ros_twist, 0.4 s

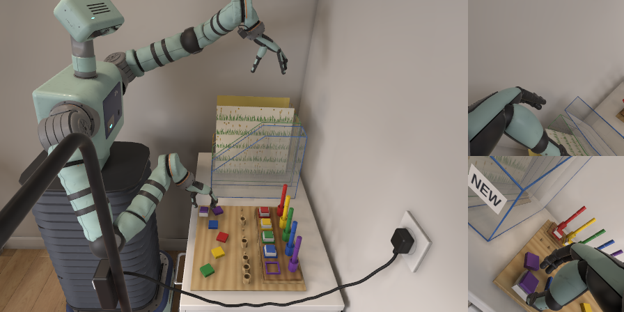R 399 -130 53, 6 0 -100, 100 -6 6, 42, tips 12 12 105, 20 66 106, 5 67 106. L 601 37 490, 0 0 -100, -100 0 0, 81, tips 13 10 103, 18 -89 104, 3 -90 105. Camera 444 -965 799, 5 84 -54, 100 -3 5

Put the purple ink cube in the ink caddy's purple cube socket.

right_twist: {linear: {x: 0.002, y: 0.001, z: -0.025}, angular: {x: -0.01, y: 0.01, z: -0.01}}
right_gripper: {position: 0.040}
right_thumb: {thumb_x: 0.000, thumb_y: 0.005, thumb_z: 0.000}
right_index: {index_x: 0.000, index_y: -0.006, index_z: 0.000}
right_middle: {middle_x: 0.000, middle_y: -0.004, middle_z: 0.000}
left_twist: {linear: {x: 0.000, y: 0.000, z: 0.000}, angular: {x: 0.00, y: 0.00, z: 0.00}}
left_gripper: {position: 0.081}
left_thumb: {thumb_x: 0.000, thumb_y: 0.000, thumb_z: 0.000}
left_index: {index_x: 0.000, index_y: 0.000, index_z: 0.000}
left_middle: {middle_x: 0.000, middle_y: 0.000, middle_z: 0.000}
